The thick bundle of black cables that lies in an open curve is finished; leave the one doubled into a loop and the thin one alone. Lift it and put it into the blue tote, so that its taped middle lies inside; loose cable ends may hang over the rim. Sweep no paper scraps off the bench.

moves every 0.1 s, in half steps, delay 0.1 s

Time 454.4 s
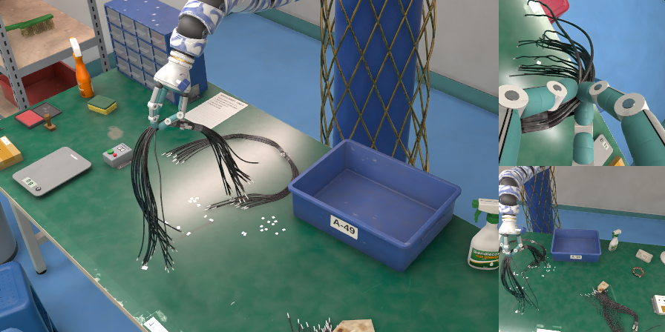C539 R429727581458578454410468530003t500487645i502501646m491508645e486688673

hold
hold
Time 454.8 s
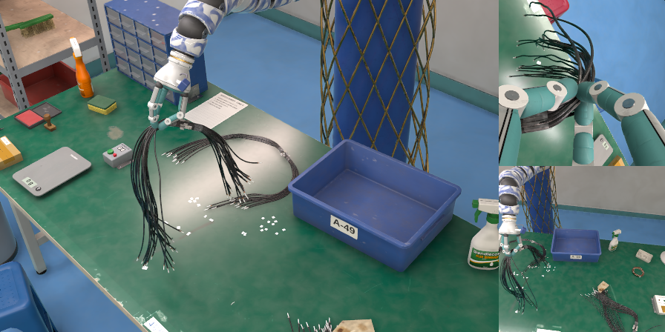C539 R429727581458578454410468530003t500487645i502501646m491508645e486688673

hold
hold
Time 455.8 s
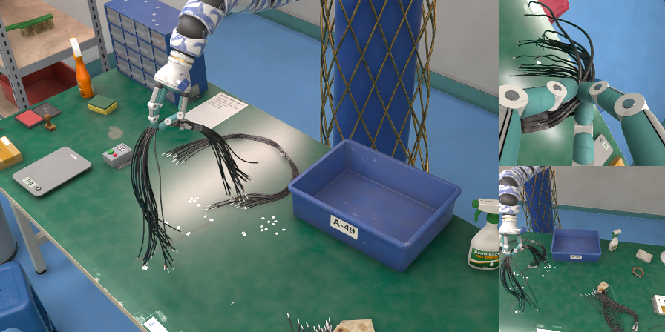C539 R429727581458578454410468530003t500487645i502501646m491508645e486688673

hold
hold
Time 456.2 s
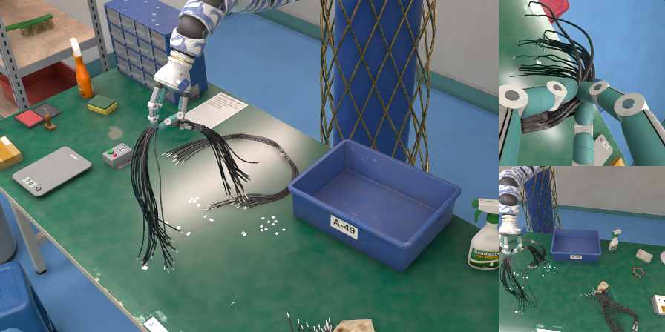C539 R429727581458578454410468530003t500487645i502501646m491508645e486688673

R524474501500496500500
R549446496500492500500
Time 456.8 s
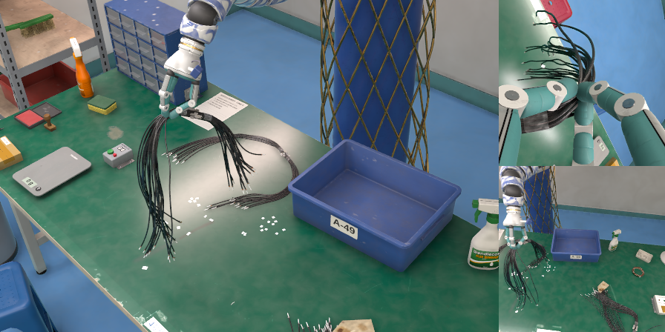C539 R441714579461578451408468523003t500487645i502501646m491508645e486681674

R651420469502478498500
R662442462500476498500
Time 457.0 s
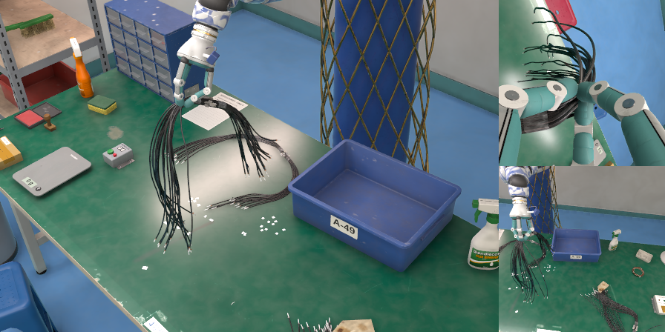C539 R453707577464578448407468518003t500487645i502501646m491508645e487678673

R669468457502476498500
R673482451500474498500
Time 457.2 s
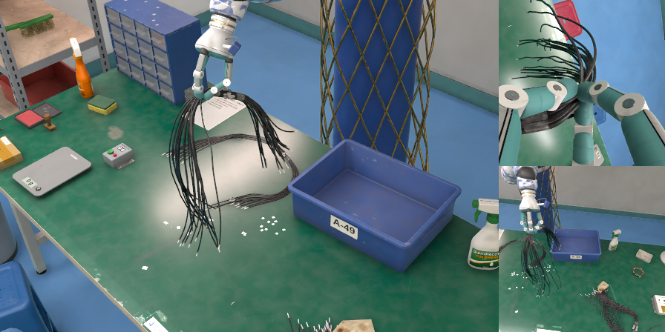C539 R466703573467578447406468512003t500487645i502501646m491507645e491677669

R673490451500476498500
R676492450500476498500e566502444
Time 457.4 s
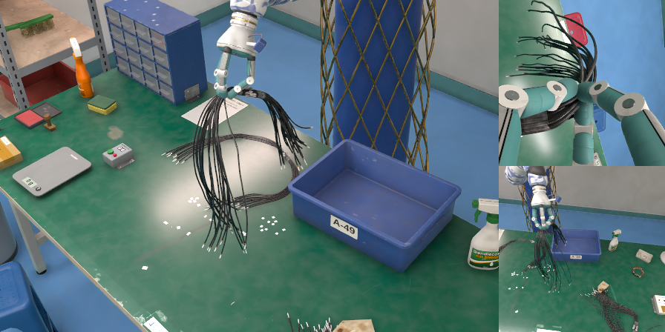C539 R480702569471578445405468505002t500487645i502501646m491507645e496679665

R675494452500476498500
R673496453502476498500
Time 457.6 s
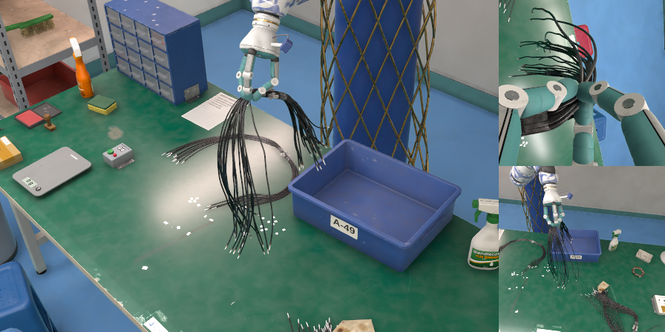C539 R494701565475578443405468499002t500487645i502501646m491507645e501678660

R673496457500476498500
R676496464500478498500e582502444
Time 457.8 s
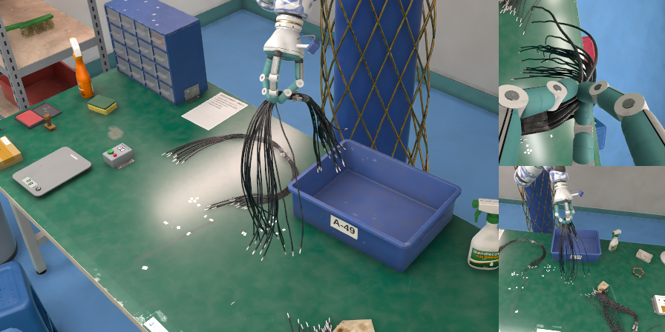C539 R508701561479578442405469492002t500487645i502501646m491507645e508679655

R679496474500478498500e576490457
R681496485500480500500e579484462
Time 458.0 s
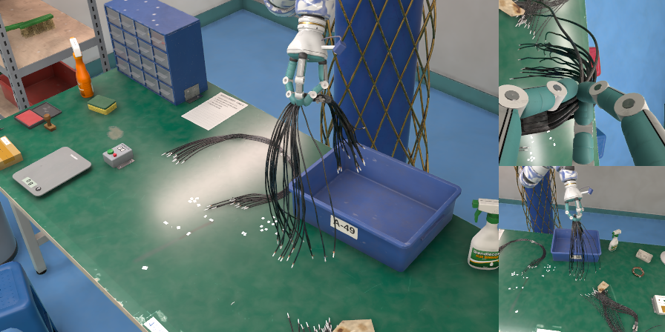C539 R522702558483579441406469487002t500487645i502501646m491507645e515679651

R680496493500480500500
R682496497500480500500
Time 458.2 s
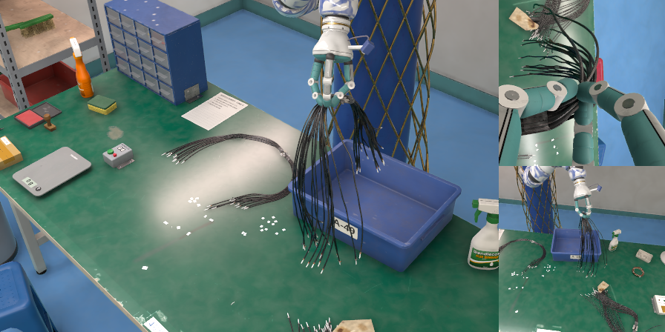C539 R537702556486579440407469481002t500487645i502501646m491507645e521678648

R682496499500480498500
R681498501500482498500e606508459
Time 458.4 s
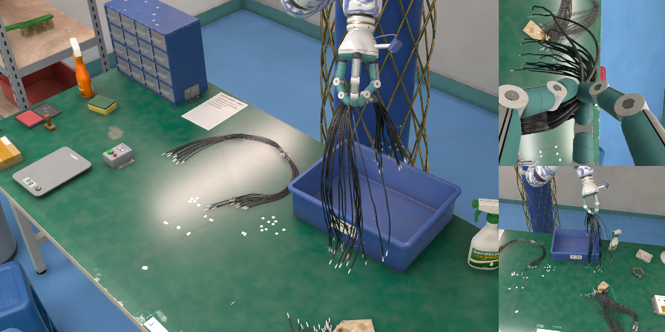C539 R552701556489579439408469476002t500487645i502501646m491507645e529679645

R679506505500484498500e609510465
R670522511502484498500e606520475
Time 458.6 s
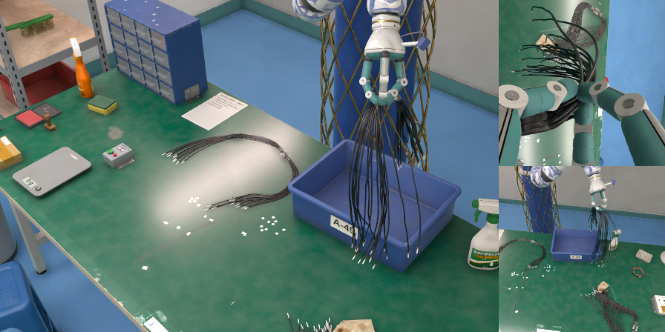C539 R567702555492579439409469472002t500487645i502501646m491507645e538679642

R632564525e578544502
R584606541e542572534
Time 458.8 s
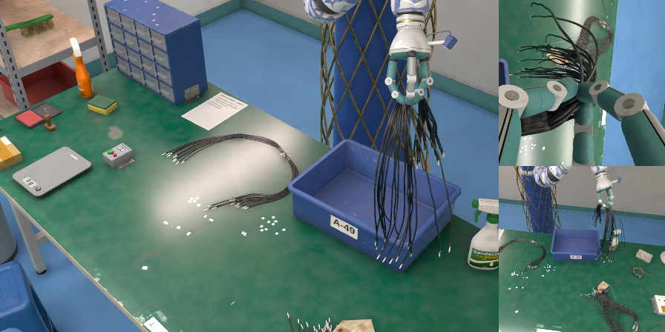C539 R580704556495579439410469468002t500487645i502501646m491507645e546682640

R525636560500502500500e500590566
R480642576500508500500e469592587
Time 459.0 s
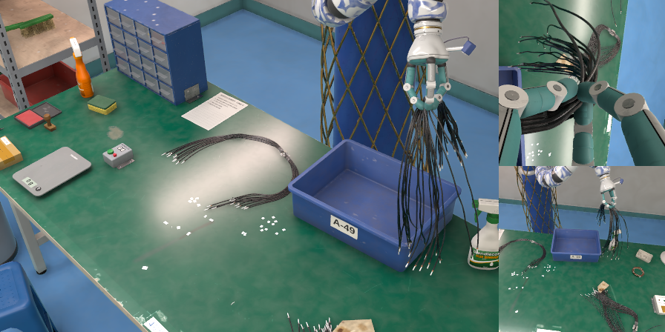C539 R587713559496579439411470467002t500487645i502501646m491507645e548689645

R450634594500512500500e449586602
R432620608500516500500e437576613
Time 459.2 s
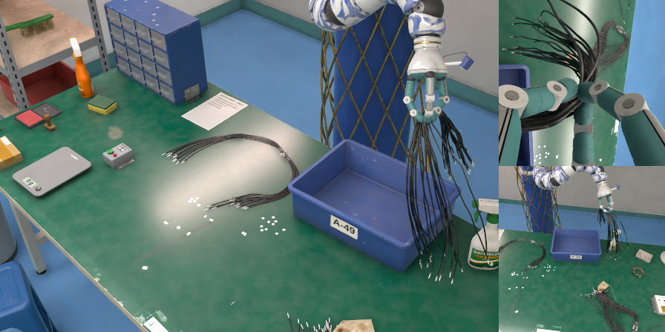C539 R585725565494579439410469469002t500487645i502501646m491507645e544696653

R422606619500518498500e434568621
R420600625500518498500e436562627
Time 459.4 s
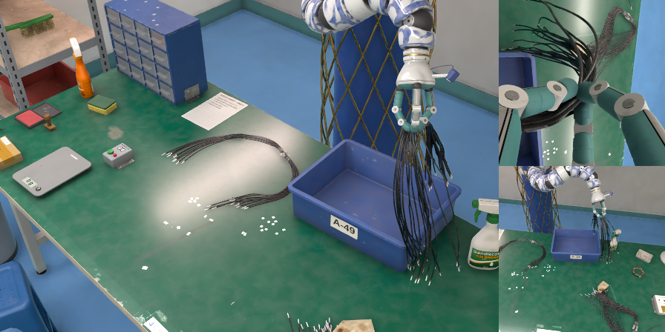C539 R579735574491579439409469473002t500487645i502501646m491507645e539702663

R415594626502518498500e443560630
R417596627502518500500e448554637
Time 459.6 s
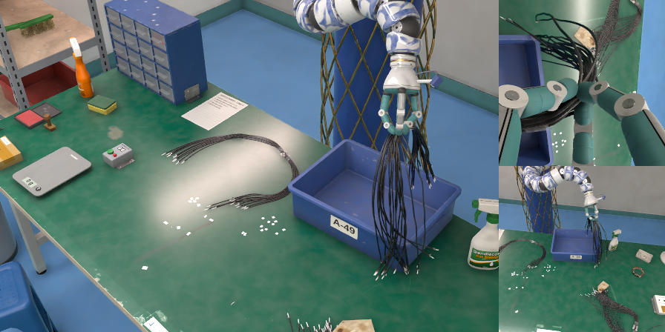C539 R572743584488579439407469478002t500487645i502501646m491507645e534707674

R420602623502520500500e457552636
R425610615502520500500e465550631
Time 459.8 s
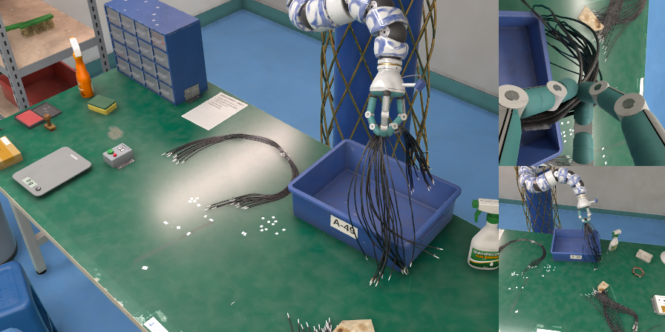C539 R564751594485579440406469483002t500487645i502501646m491507645e530711685

R437624603502520498500e481560621
R445634588502520498500
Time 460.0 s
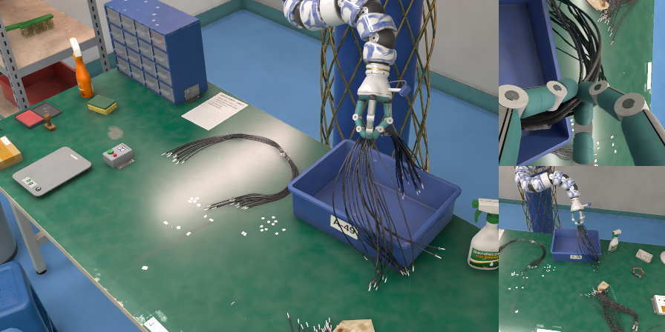C539 R558760603482579441406469488002t500487645i502501646m491507645e528716696

R454648573502518498500
R462658564504518499500
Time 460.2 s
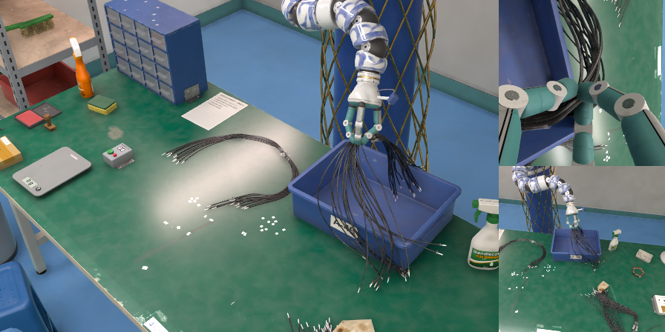C539 R554772610479579442405470494002t500487645i502501646m491507645e528721703

R465664552504516501500e504572547
R472664545504514499500e508574535
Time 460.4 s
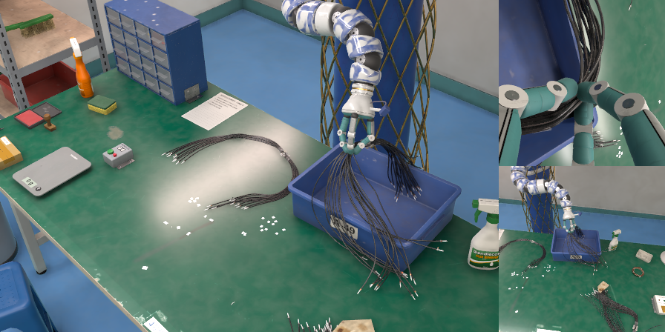C539 R550785614476580444404471498002t500487645i502501646m491507645e528728708

R478664533e513578522
R487666523504508499500e523580513
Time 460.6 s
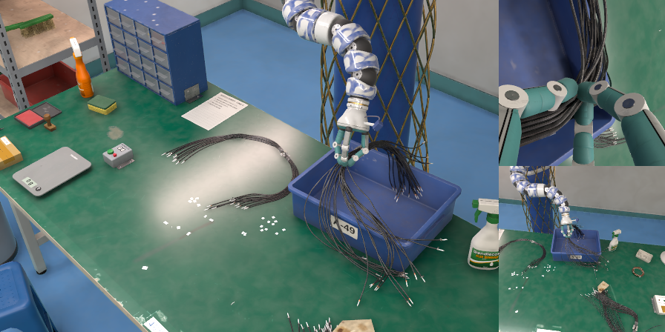C539 R548798618474580446404471502002t500487645i502501646m491508645e529734710

R496660516504504499500e532580504
R499650510e537576497
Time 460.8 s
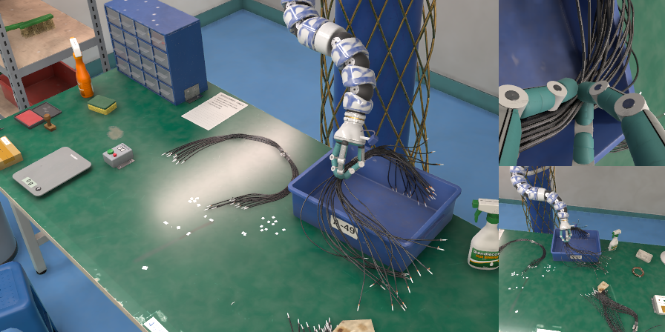C539 R546812619473581447404471503002t500487645i502501646m491508645e531740711

R503626506504500499500e535562494
R503600504504500499500e531548492
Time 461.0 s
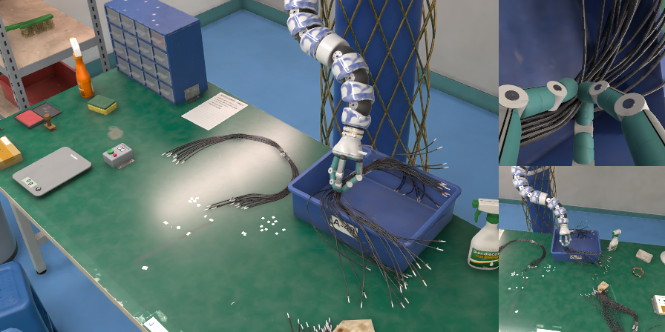C539 R546824620473581448404471504002t500487645i502501646m491507645e534746711

R506564501e521530491
Re511514493
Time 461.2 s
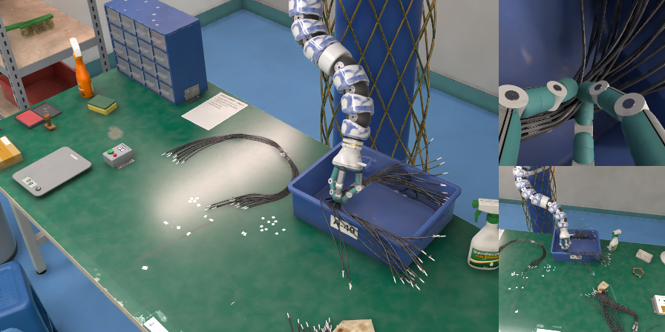C539 R546832620473582449404471503002t500487645i502501646m491507645e536749711

R506510499i465480461m531480470
Rt500522486i470483470m526483477
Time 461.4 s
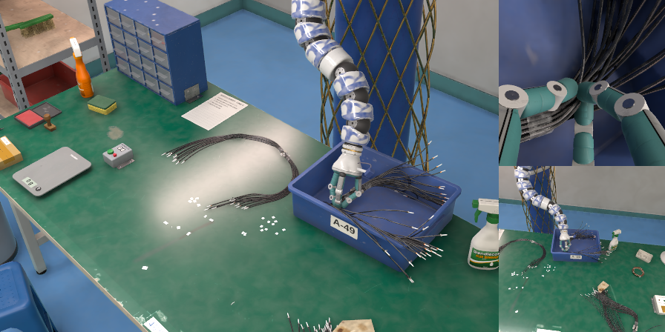C539 R546835620474582449404471503002t500487645i502501646m491508645e537750710

Rt500517491i476486479m520486485
Rt500512494i481489485m514490490
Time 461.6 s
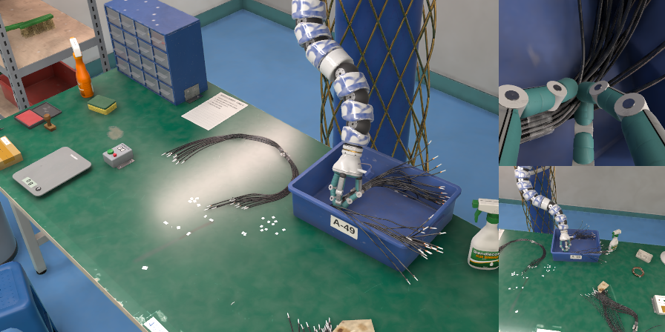C539 R546835620474582449404472503003t500487645i502501646m491508645e537750710

hold
hold
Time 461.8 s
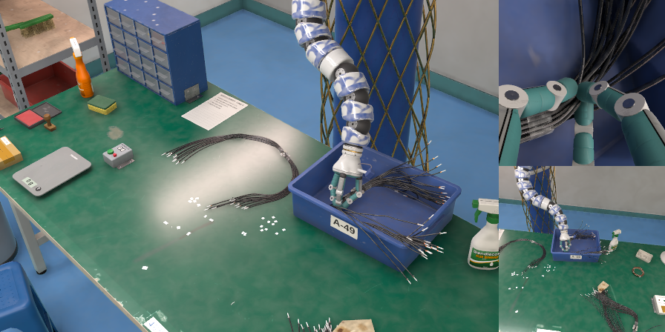C539 R546835620474582449404472503003t500487645i502501646m490508645e537750710

R502500500m515489490
hold
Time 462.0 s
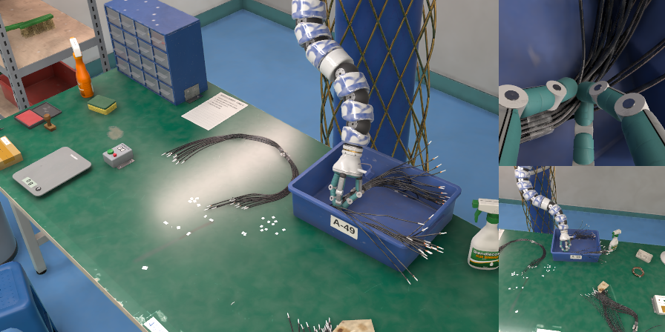C539 R546835620474582449404472503004t500487645i502501646m490508645e537750710

hold
hold
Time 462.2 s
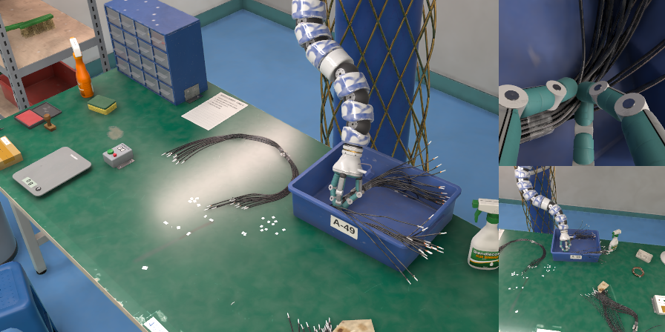C539 R546835620474582449404472503004t500487645i502501646m490508645e537750710

hold
hold
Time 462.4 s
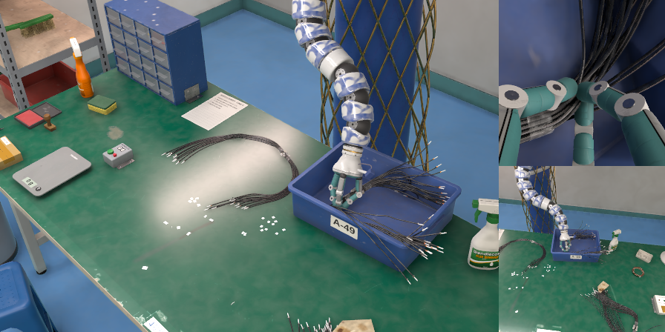C539 R546835620474582449404472503004t500487645i502501646m490508645e537750710

Rt500511495i483490487m514490491
Rt500497499i500500496m500497497
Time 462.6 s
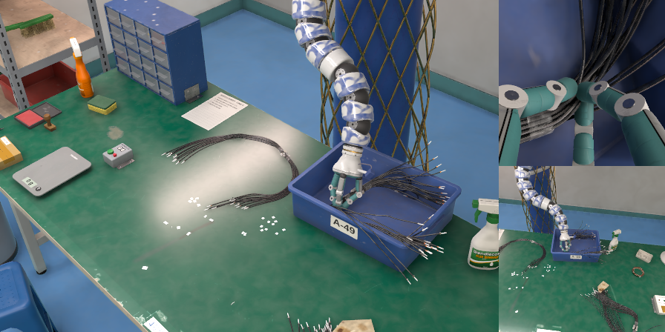C539 R546835620474582449404472503004t500487645i502501646m490508645e537750710

Rt500475502i526515501m479510502
Rt500464502i535521501m468516502
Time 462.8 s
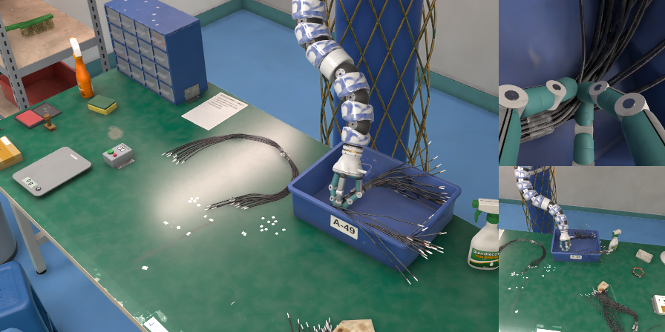C539 R546835620474582449404472503007t500484645i503501645m488509645e537750710

Rt500469501i539523501m467517501
Ri524514499m473514498
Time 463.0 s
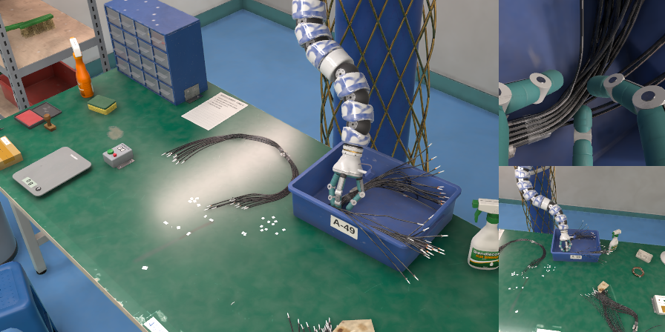C539 R546835620474582449404472503056t500459647i526515647m470519647e537750710

Ri512507499m480510497
Rt500499500
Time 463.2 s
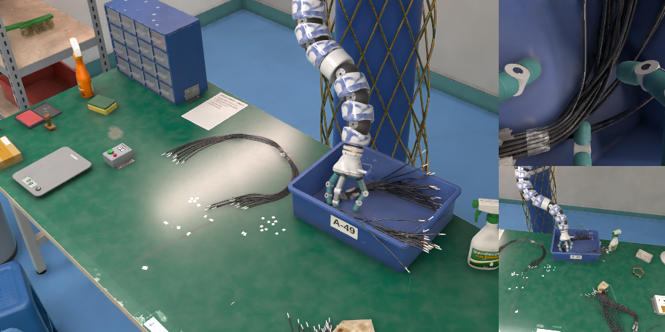C539 R546835620474582449404472503084t500450646i541524646m456526646e537750710

hold
Rm494502500
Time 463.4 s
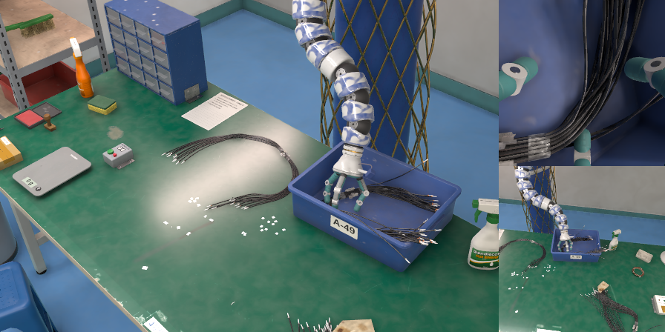C539 R546835620474582449404471503090t500449646i543525646m451529645e537750710

Rm496501501
Rm497500501
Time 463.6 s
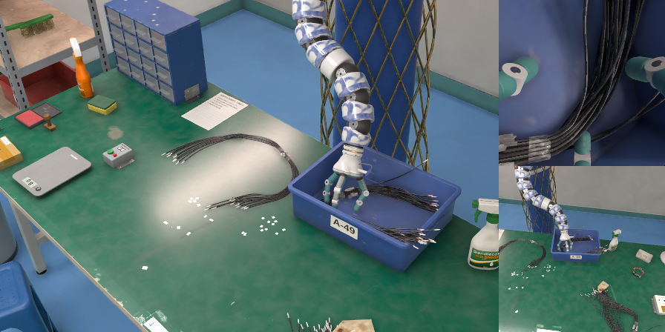C539 R546835620474582449404471503090t500449646i544525646m450529644e537750710

Rm499499501
Rm499498501
R500500500500502500500m500498502
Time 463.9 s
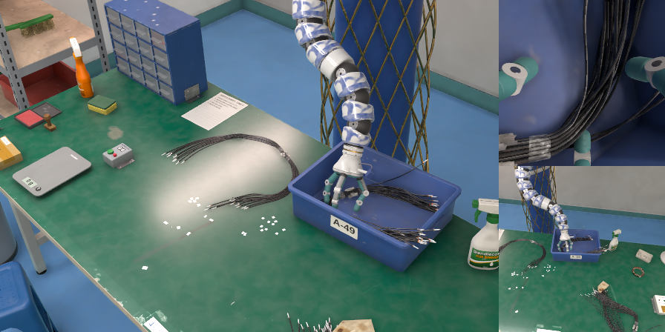C539 R546835620474582449404471503089t500449647i544525646m451529645e537750710

R500496500502504498500m501497502
R500488500504508497500m502497502
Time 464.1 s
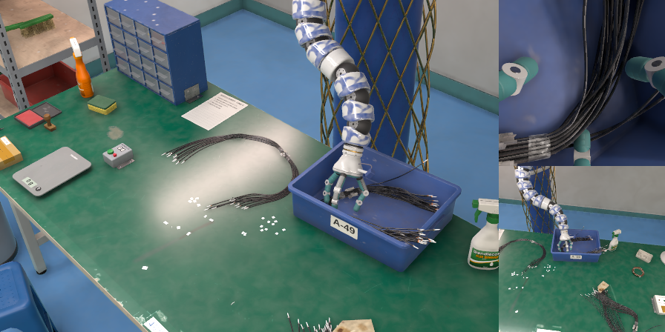C539 R546835620473583450404471504089t500449647i544525646m452528646e537750709

R500482498509510493500m503497501
R502472498511514491500m503497500
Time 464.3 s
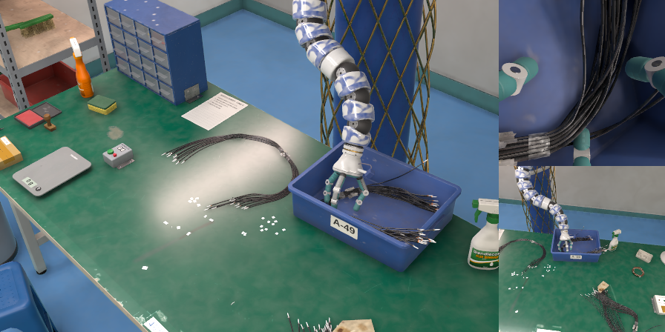C539 R546834620473584452404473506088t500449647i544525646m452526647e537749708

R502460500515518490500m504497500
R504444502517518490500m504498500e492466469
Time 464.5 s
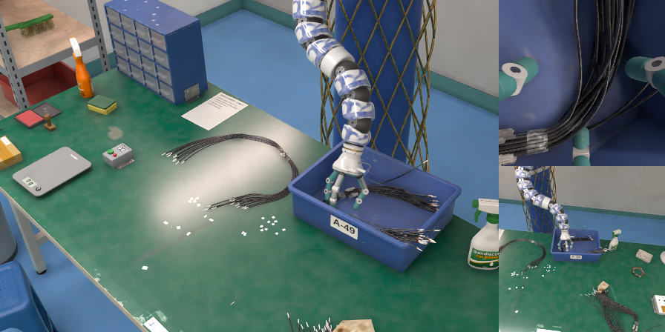C539 R546832620473586456404474508087t500449647i544525646m453526647e537748707

R499420506515518490500m504498500e483456472
R497398510513518492500m505499499e478448481
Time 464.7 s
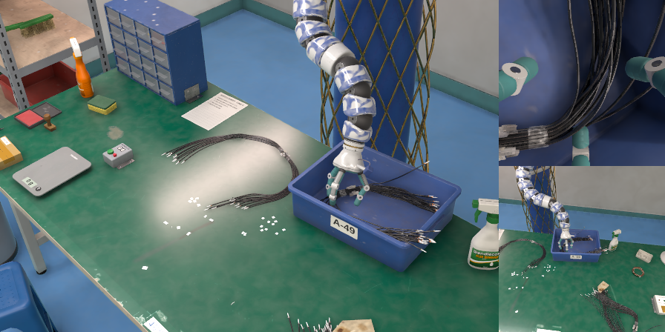C539 R546826620474589462403478513086t500449647i544525646m455525647e536744704

R495376511509516495500m503500499e479444491
R494368515504512499500m500501499e482444502
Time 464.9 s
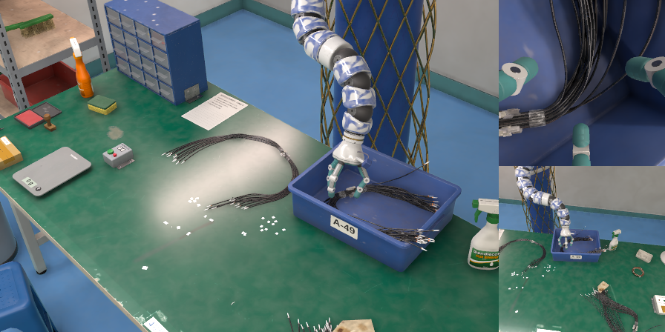C539 R546817621475591466404479517084t500449647i544525646m458524647e534739703

R492366517498506504500m499501500e482446514
R489372523493504507500e485450524
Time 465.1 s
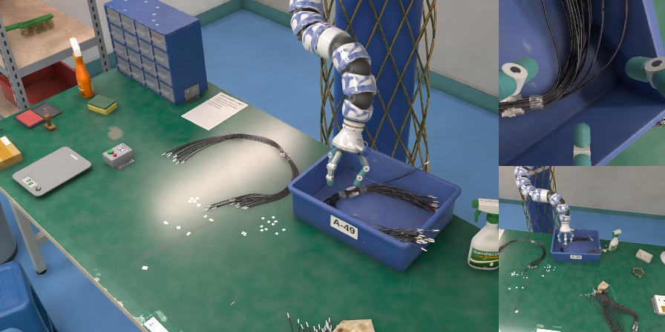C539 R545806622474591467404479519085t500449647i544525646m457525646e533735704

R489382525491502509500e486454529
R491394523491502509500e490460529
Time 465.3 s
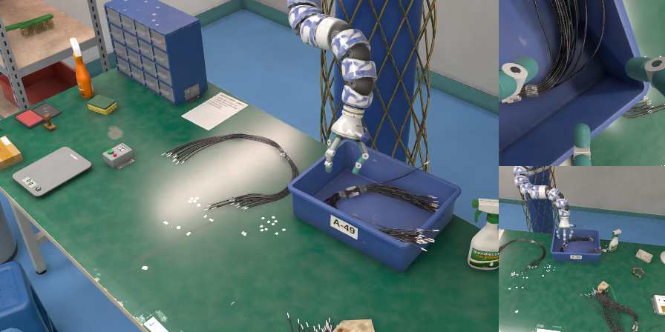C539 R544795624472589464405478520085t500449647i544525646m457525647e531731707

R493408521491500509500e493466525
R492426517493500509500
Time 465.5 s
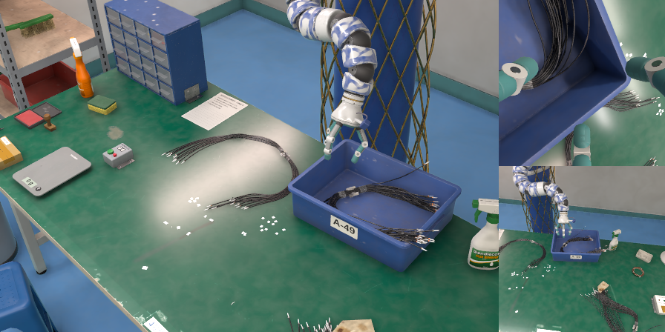C539 R543788626470588462405476521085t500449647i544525646m457525647e531728709

R497448512
R497470510498502504500
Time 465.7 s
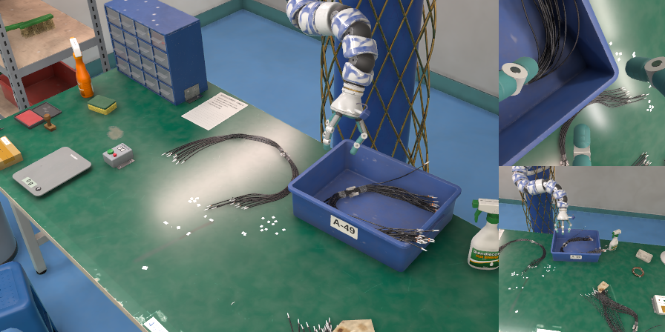C539 R543782627468586460406475521085t500449647i544525646m457525647e530726710

R499482506
R502486502
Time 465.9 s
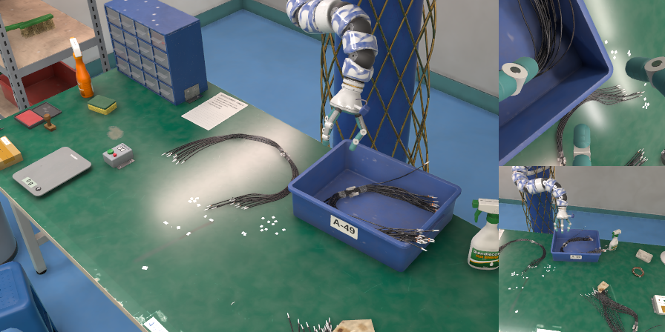C539 R542781627467586460406474522085t500449647i544525646m457525647e531726711

R504486499498498502500e507504505
R509484489494496501500e535528512
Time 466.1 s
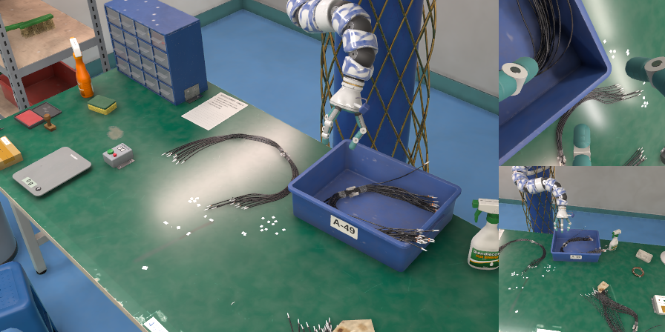C539 R542780627467586460406474522085t500449647i544525646m457525647e531726711

R512482485e568550523
R507482491494498501500e593562528
